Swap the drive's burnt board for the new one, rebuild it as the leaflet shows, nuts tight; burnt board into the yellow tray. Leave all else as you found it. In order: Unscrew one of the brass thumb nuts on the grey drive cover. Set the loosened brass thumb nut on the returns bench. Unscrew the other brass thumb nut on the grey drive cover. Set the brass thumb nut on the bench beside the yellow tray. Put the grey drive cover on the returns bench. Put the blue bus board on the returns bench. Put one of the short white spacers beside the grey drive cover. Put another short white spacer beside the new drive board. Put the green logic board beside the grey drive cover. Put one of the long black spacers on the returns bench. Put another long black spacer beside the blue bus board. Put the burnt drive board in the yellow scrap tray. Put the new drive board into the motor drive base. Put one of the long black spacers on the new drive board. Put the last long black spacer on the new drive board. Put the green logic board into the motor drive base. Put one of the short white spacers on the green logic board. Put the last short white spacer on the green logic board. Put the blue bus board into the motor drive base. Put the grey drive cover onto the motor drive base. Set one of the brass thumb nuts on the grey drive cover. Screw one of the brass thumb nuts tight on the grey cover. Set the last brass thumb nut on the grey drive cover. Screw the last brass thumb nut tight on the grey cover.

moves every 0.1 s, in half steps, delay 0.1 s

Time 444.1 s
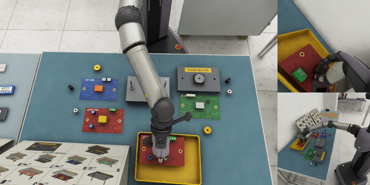C569 R513685267500600500493500400022t513521604i520556606m506556605r491536547e487626359

R500516503
hold
R500500503
hold
hold
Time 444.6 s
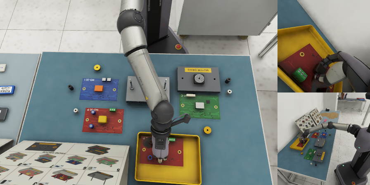C569 R513690267500600500492500400022t513521604i520556606m506556605r491536547e488628359

hold
Rt501511497i499494498m499495498
Rt500500499i500499500m500499500
Rt500499500i500502500m500502500
Rt500498500i500503500m500503500
Rt500497500i500504500m500504500
Rt500493500i500508500m500508500r500499502
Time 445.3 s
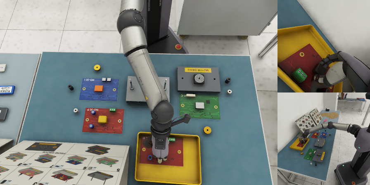C569 R512690267500600500492500400027t512518604i520558606m505559605r491536547e488628359

Rr500499504
Rt500496500r500499504
Rr500499505
Rr500499504
Rr500499504
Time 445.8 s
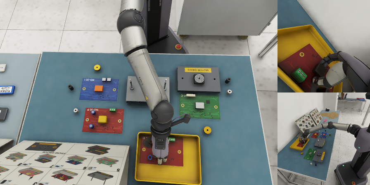C569 R512690267500600500492500400041t512512604i520566606m506566605r491534552e488628359

hold
R501494502
R501490502
R501482502
R500474503
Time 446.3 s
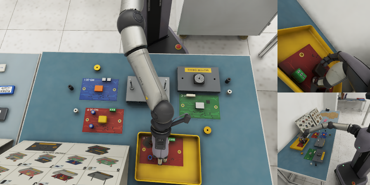C569 R513689267500600500492500400041t512512604i520566606m506566605r491534555e488628359

R497462505
R488448511
R463446522500498500500
R427458541e399456528
R396476557e370462543
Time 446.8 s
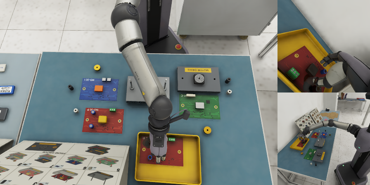C569 R509681268500600500493500400041t512512604i520566606m506566605r491534555e484623360

R379490569500498500500e356480555
R373496574
R372498576
R372498576
R372500576500498500500
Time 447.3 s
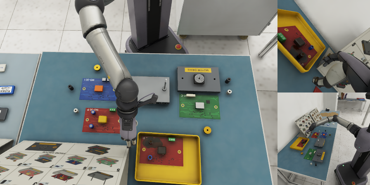C569 R481679283500600499494499400041t512512604i520566606m506566605r491534555e452619374

R378500573
R385502569
R404508558502498499500
R429518544
R457522527
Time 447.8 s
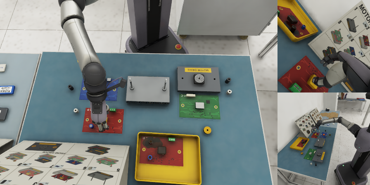C569 R460680295500600499495499400041t512512604i520566606m506566605r491534555e436630388

R478516514501500502500
hold
hold
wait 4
R502498499
hold
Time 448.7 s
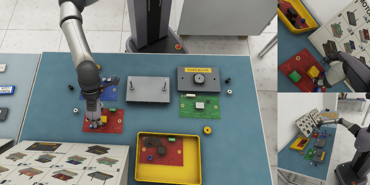C569 R456682297500600500495500400041t512512604i520566606m506566605r491534555e433635392

hold
hold
hold
R501510502
R500522503
R498538501
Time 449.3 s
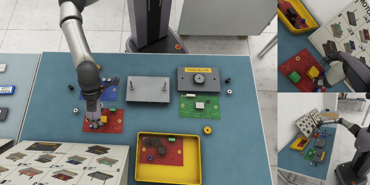C569 R456683297500600500495500400041t512512604i520566606m506566605r491534555e434635392

R498544501
R500538500
R501528502
R501516502
hold
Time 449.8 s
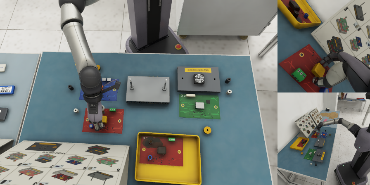C569 R455690297500600500495500400041t512512604i520566606m506566605r491534555e434635391

hold
hold
hold
Rt500505500i500494500m500495500
hold
Rt500505500i500494500m500495500
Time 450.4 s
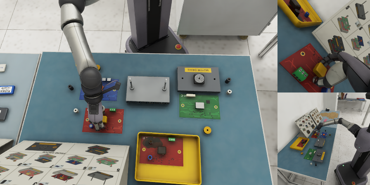C569 R455691297500600500495500400034t512515604i520562606m506563605r491534555e434635391

Rt500504500i500494500m500495500
Rt500504500i500494500m500495500
Ri500496500m500495500
Rt500504500i500500499m500495500
Rt500499500m500497500
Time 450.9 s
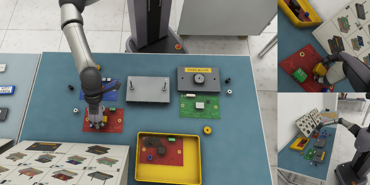C569 R455691297500600500495500400026t512518604i520557606m506557606r491534555e434635391

Rt501508499i499494499m500497499r500500499
Rt502516496i499489498m499493497r500500497
Rt502522493i499487497m499490495
hold
Rt502522493i498487496m500490496r500500498
Rr500500498
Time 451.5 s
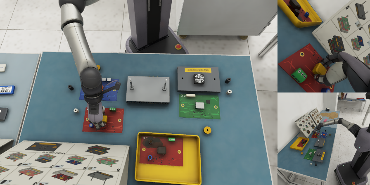C569 R455691297500600500495500400022t513520604i520555605m506555605r491534552e434635391

R501494502r500500498
R501486502
R503468503r500500498
R505446503
R512422508
R523396517r500501498
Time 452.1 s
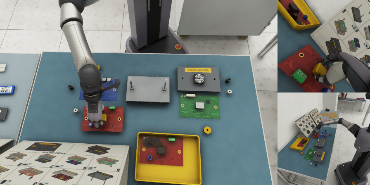C569 R456686297500600500495500400022t512520604i520555605m506555605r491534549e434635392

R541384528
R560382541
R579394553
R594412564r500501499
R605430570
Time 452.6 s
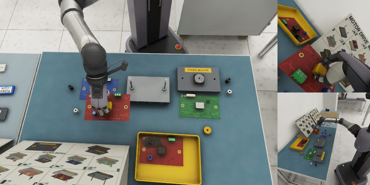C569 R466665304500600500495500400022t512520604i520555605m506555605r491535548e433636393

R613448577
R620460578
R622474581
R616486577
R601500569
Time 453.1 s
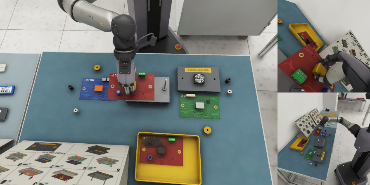C569 R489655319500600499495499400022t512520604i520555605m506555605r491536547e434632391

R576512553
R548522533
R525522516
hold
hold
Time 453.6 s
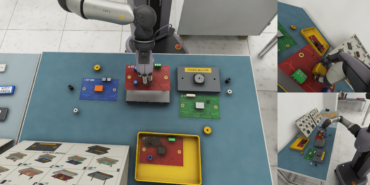C569 R501658328500600500495500400022t512520604i520555605m506555605r491536547e436627388

R503500503
hold
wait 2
R502502499500504500500
R502504499500506500500
R502508499500506500500
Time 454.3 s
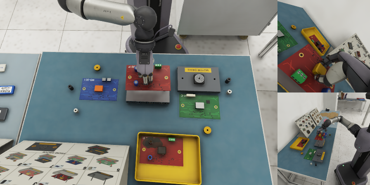C569 R501659328500600500494500400022t512520604i520555605m506555605r491536547e436627388

R502508499
R500508500
R501508502
R501508502t504522493m499491497
R501508502
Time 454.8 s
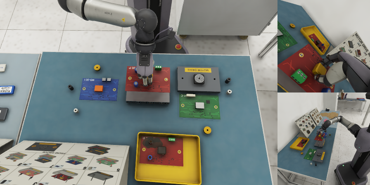C569 R501662327500600500492500400022t512520604i520555605m506555605r491536547e437627388

hold
hold
hold
hold
R501512502
R501530502
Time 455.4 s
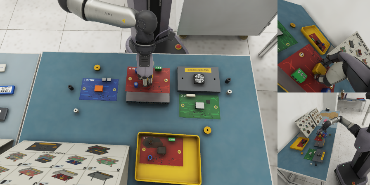C569 R501662327500600500492500400022t513520604i520555605m505556605r491536547e437627388

R501554502
R501574502
R501582502
R501580502
R501562502
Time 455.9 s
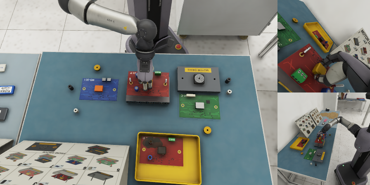C569 R501675327500600500492500400022t513520604i520555605m505556605r491536547e436630388

R501540502
R501520502
R501508502
hold
hold
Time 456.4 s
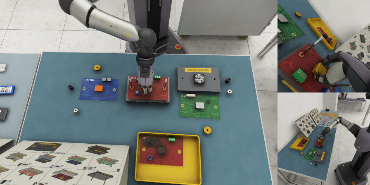C569 R501682327500600500492500400022t513520604i520555605m505555605r491536547e436630388

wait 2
Rt501511497i499493498m500495498
Rt500499500i500499500m500499500
Rt500498500i500502500m500502500
Rt500498500i500503500m500503500
Rt500497500i500504500m500504500
Rt500493500i500509500m500508500r500499502
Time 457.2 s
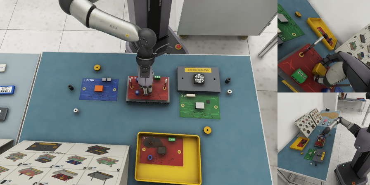C569 R501682327500600500492500400027t512517604i520557606m506558605r491536547e436630388

Rt500495500r500499504
Rt500498500r500498505
Ri500502500r500499505
Rr500499505
hold
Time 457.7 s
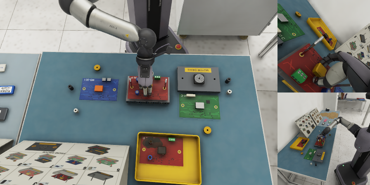C569 R501682327500600500492500400039t512513604i520565606m506565605r491534553e436630388

hold
R501492502
R501484502
R501468502
R501450502
R503432500
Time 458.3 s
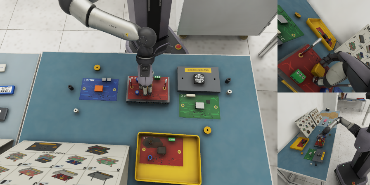C569 R501680327500600500492500400039t512513604i520566606m506565605r491533555e436630388

R503420500
R501418502
R501420502
R491430502
R476442503
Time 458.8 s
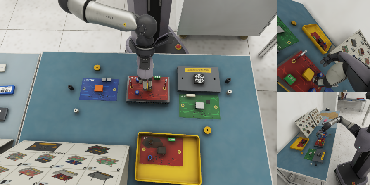C569 R501665327500600500492500400039t512513604i520566606m506565605r491533555e436628388

R446460505
R413476507
R388490508500498500500
R373496510
R369500512
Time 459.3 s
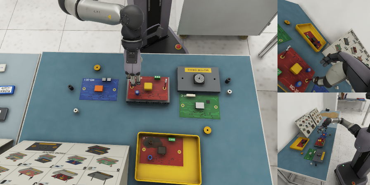C569 R489657328501600500492500400039t512513604i520566606m506565605r491533555e432637394

R366500511
R366500511
R366502511500498503500
R366502511
R366506511
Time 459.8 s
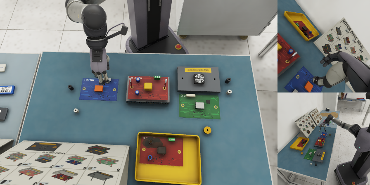C569 R462657330501600500493500400039t512513604i520566606m506565605r491533555e430655407

R366512511
R369522512
R375538509
R383556510
R402574507500498500500e508528530
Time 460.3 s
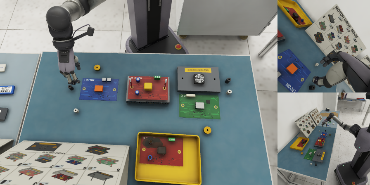C569 R432662332500600500494500400039t512513604i520566606m506565605r491533555e430661416

R426586507e511532528
R451586505e513532523
R473576503e511528522
R489556502
hold
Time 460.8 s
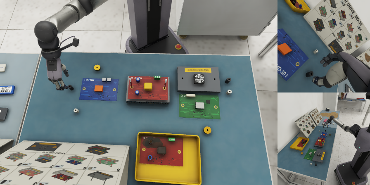C569 R419677333501600500495500400039t512513604i520566606m506565605r491533555e432666421

hold
hold
hold
hold
R502510499t500505500i500495500m500495500
R503522500
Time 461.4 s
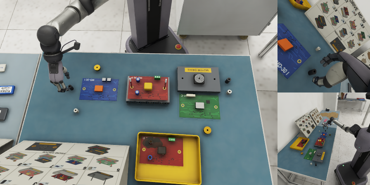C569 R419681333500600500495500400039t512513604i520566606m506565605r491533555e433668422

R503536500t500502500i500498500m500498500
R503544500t501513498i499493499m499494498r500500499
R502538499t500502500i500499500m500499500r500500501
R503528500t501510498i499493498m500494498r500500499e508512503
R503516500t500496501i500502500m500502501r500500501
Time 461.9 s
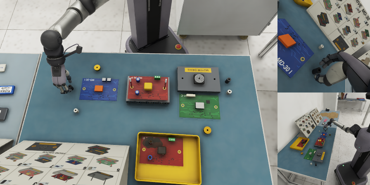C569 R419688333500600500495500400023t513523604i520558605m505558604r491533555e434669424

hold
hold
hold
hold
Rt500506500i500496500m500495500
hold
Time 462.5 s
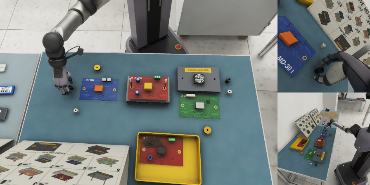C569 R419690333500600500495500400027t513520605i520560605m505560605r491533556e435671424

Ri500495500m500495500
Rt500505500i500495500m500495500
Rt500504500i500495500m500495500
Rt500504500i500495500m500495500
Rt500505500i500495500m500494500
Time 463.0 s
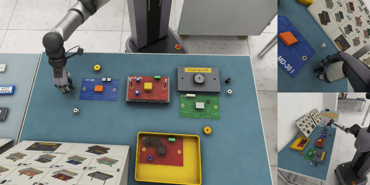C569 R419690333500600500495500400012t513527605i520552605m505552606r491533556e435671424

Rt499500500i500495500m500499500
Ri500495500
Rt500505498i500499499m500497498
Rt501511497i499498499m500494498r500501498
Rm500495498r500500497
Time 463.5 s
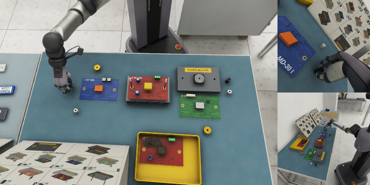C569 R419690333500600500495500400009t512527605i520549605m505550606r491533556e435670424

Rt501511497i499497499m500495498
Ri499495498r500500498
R500494500t501510497m500494498r500500498
R500486500r500500498
R503470500r500500498
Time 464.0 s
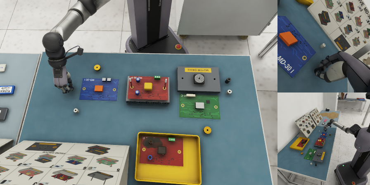C569 R419690333500600500495500400008t513529605i520549605m505550606r491534552e435670424

R506450500
R516424500r500500498e488478481
R528398499e486470472
R548386497e485466465
R568386496r500501498e485462462
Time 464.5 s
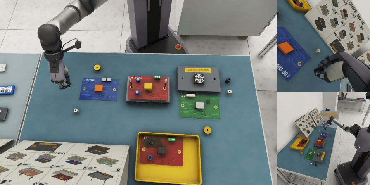C569 R421676332501600500495500400008t513529605i520549605m505550606r491534549e433667422

R591398494e488464460
R609412494t502511497m499494497e491464460
R624430495t502512496i499495498m499493497r500501499e494464460
R632446493t502514495i499494498e494462460
R638462493m500493497r500501499e497458454
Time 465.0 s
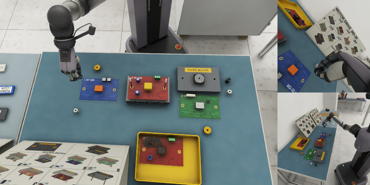C569 R441658331500600500495500400007t513529605i520549605m505549606r491535547e430660414

R641474493e497456454
R642482492500500500500e500448449
R644488493
R635496493t500512496
R621502495
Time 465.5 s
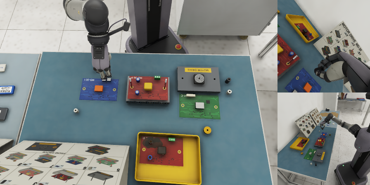C569 R472653329500600500495500400007t514530604i520550605m505549606r491536547e430647402

R592510496
R561516497
R534518499
hold
hold
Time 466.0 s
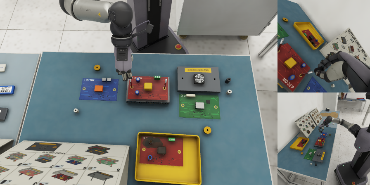C569 R484656329500600500495500400007t514530604i520550605m505549606r491536547e431640397

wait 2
R501500502
R500504500
R500508500
R500510500
R500512500
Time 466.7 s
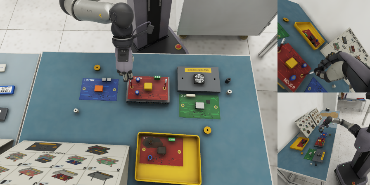C569 R485657329500600500495500400007t514530604i520550605m505549606r491536547e431641397

R501512502
R501512502
R501512502
R501512502
R501514502
